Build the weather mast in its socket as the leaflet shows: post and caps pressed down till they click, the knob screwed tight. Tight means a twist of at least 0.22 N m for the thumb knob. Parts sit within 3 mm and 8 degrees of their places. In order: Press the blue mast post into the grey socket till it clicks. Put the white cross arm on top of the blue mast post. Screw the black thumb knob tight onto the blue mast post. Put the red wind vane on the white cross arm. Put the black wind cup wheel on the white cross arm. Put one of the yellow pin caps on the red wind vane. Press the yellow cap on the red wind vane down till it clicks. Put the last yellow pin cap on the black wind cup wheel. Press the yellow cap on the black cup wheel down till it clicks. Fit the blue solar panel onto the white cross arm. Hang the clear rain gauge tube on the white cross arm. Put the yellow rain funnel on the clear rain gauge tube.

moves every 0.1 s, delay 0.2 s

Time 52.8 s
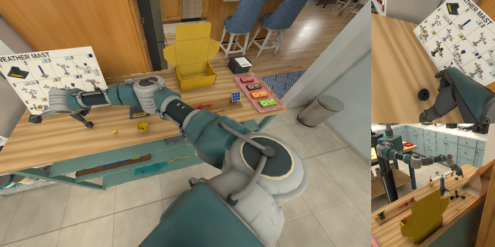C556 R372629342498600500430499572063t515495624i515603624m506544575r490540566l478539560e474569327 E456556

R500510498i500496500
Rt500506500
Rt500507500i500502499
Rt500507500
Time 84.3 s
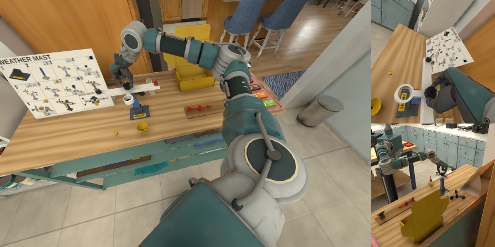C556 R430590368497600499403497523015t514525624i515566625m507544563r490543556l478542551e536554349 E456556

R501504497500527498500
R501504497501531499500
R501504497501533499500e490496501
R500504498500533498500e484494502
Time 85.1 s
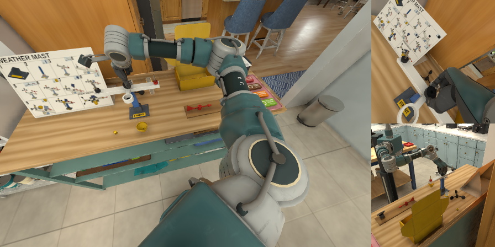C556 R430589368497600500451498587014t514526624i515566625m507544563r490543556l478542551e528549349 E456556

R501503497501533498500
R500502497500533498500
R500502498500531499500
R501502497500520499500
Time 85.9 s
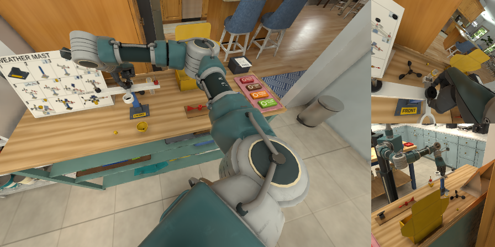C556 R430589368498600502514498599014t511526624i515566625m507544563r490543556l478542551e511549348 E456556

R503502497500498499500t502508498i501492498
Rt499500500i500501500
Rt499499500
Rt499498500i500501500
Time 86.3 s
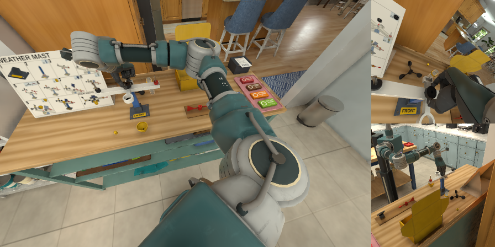C556 R430589368497600503512498599016t512525624i515568625m507544563r490543556l478542551e512549348 E456556

R502501498499498499500t500497500i500501500
R501501499499482499500t500494500i500504500m500500502r500499501l500499501
R501500499499465499500t502492500i500509499m500499506r500500503l500500503
R501500499499457500500t503494500m500498507r500499504l501498505e539500504
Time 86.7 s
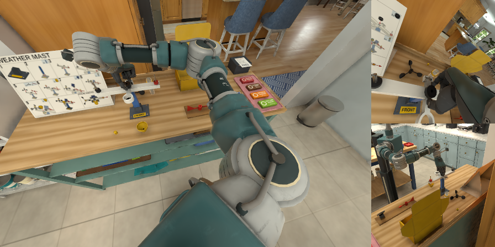C556 R431590368498600501502499600021t511522624i515572626m507544563r490543556l478542551e515550348 E456556

R500500499499455501500i500503500m499499507r500497505l500499503
R499499498500455501500t502499501m499500505r500498505l501498505
R499499498500457501500m500501504r500499505
R500499499500461501500
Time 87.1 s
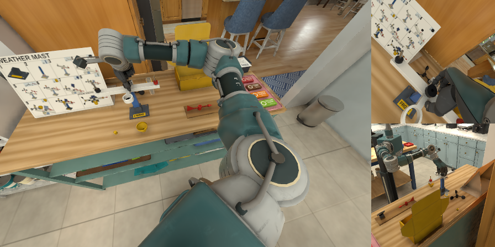C556 R431590368498600500441499581029t514516624i515578625m506543572r490540562l478540556e530551349 E456556

R500499500500468501500t501504500i500497500r500500502l500500502
R500499499500482500500t500506500i500495500l500500501
R499499498500495500500i500495500r500500501
Rt500505500i500495500
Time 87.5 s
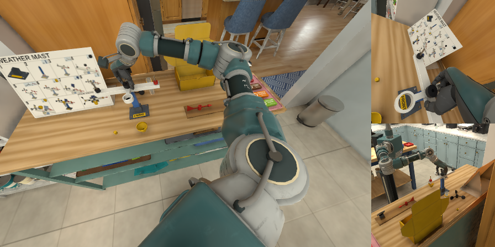C556 R431590368498600500412498547025t515519625i515575625m507544574r490540566l478539560e536553349 E456556

R500499498t500505500i500495500
Rt500505500i500495500
Rt500505500i500499500
Rt500505500
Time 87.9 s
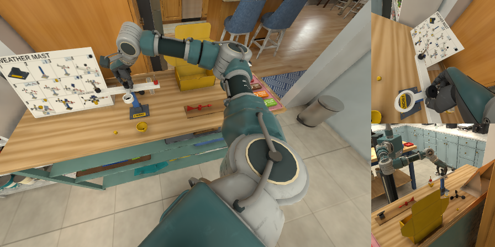C556 R431590368498600500412498548017t515525625i515570626m507544574r490540566l478539560e536553349 E456556

Rt501506499i501493499
Rt502517495i503480495m500500497r500500497l501501498
Rt503527490i505470490
R500499498500503500500t503530488i505468487m500500497r500500497l501500497
R500499498500514500500t502531488i503468487m500500497r500500497l500500498e497494501
R500500498500526500500t502530488i503468487m500500497r500500497l500500498
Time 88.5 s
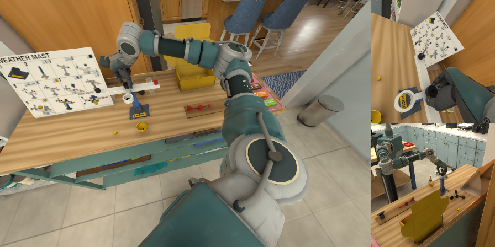C556 R431590368498600500412498548013t516528625i518569626m507544571r490540564l479540558e536553349 E456556

R501499499501532499500m500500497r500500497l501500498
R500499499501533499500t507530488m500500497r500500497l501501498
R502499501501534499500
R502499499500493500500t514531488i505470488m500500497r500501497l500500498 B500500500
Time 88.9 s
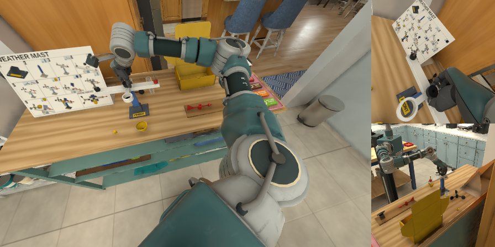C556 R430589368498600500436498576012t508529624i515568625m507544568r490540560l479540555e531549350 E456556

hold
Rt514532487m500500497l500500498
Rt506530488i498468487m500501498r499501499
hold
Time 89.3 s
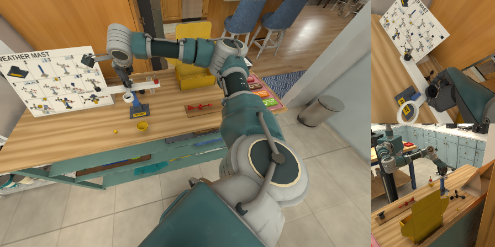C556 R431588368497600500436498577012t517529624i524568626m507544565r490541557l479540553e531550349 E456556

R498500496500501500500
R500499498500507500500t510531488i504470488r500501499l500501499
R500499498500512500500
R500499498501515500500
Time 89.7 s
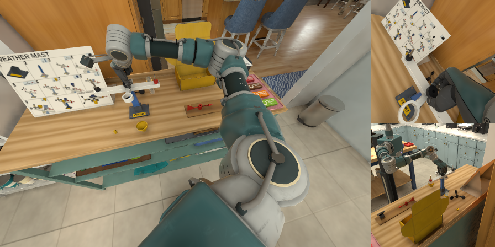C556 R430589368498600500437498578013t512528624i515568625m507545563r490542557l479540552e531550349 E456556

R499499498501515500500t512531488i502469487r500501500
R499499498500515500500
R500499498500516499500t515531487
R501499498500516499500
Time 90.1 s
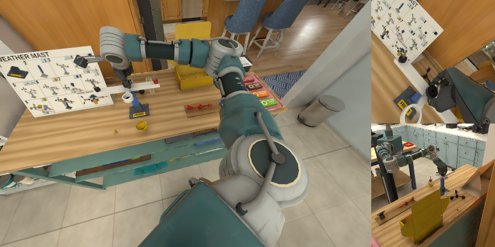C556 R430589368497600501454498589012t509529624i518568626m507545563r490543556l478541551e526550349 E456556

R501499498501515500500t519531487i503470488
R501498498501512500500
R501498498500508500500t520531487i501469487
R498499498500505500500i495467485
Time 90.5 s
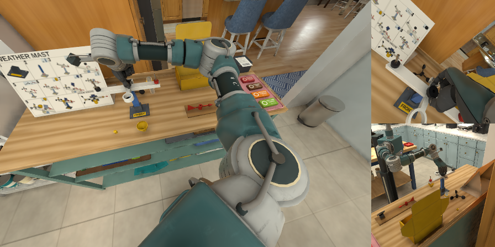C556 R431589368498600502473498596011t509530623i523567626m507545563r490543556l478541551e522550349 E456556

R498499498500505499500
R500498498500506499500t520531487i501469487
R501499498500499501500
hold
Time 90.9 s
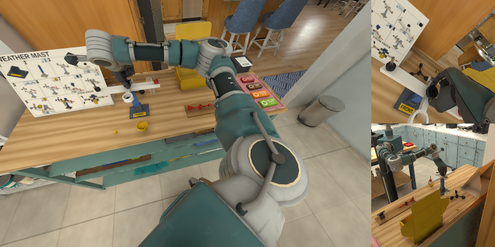C556 R431589368498600501480498598012t509529623i519567626m507545563r490543556l478541551e520550349 E456556

hold
hold
hold
Rt513520494i500479493
R500498498t502503499i499497499
